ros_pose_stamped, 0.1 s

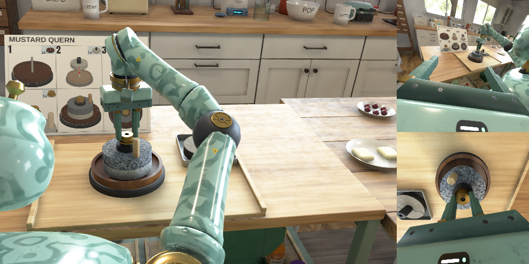R 637 -197 993, 0 0 -100, -21 98 0, 29. L 243 294 1133, 83 -55 -7, -55 -83 -4, 110. Base. Camera -244 -167 1457, 87 -20 -46, -20 -98 6
right_pose: {position: {x: 0.6371, y: -0.1972, z: 0.9930}, orientation: {x: 0.105, y: -0.994, z: -0.001, w: 0.002}}
right_gripper: {position: 0.0289}
left_pose: {position: {x: 0.2431, y: 0.2938, z: 1.1331}, orientation: {x: 0.697, y: -0.225, z: 0.656, w: 0.183}}
left_gripper: {position: 0.1100}
base: {forward: 0.0000, left: 0.0000, turn_left: 0.000}

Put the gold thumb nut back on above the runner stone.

right_pose: {position: {x: 0.6356, y: -0.1971, z: 0.9935}, orientation: {x: 0.098, y: -0.995, z: 0.000, w: 0.002}}
right_gripper: {position: 0.0000}
left_pose: {position: {x: 0.2426, y: 0.2935, z: 1.1332}, orientation: {x: 0.696, y: -0.225, z: 0.657, w: 0.183}}
base: {forward: 0.0002, left: 0.0001, turn_left: 0.000}
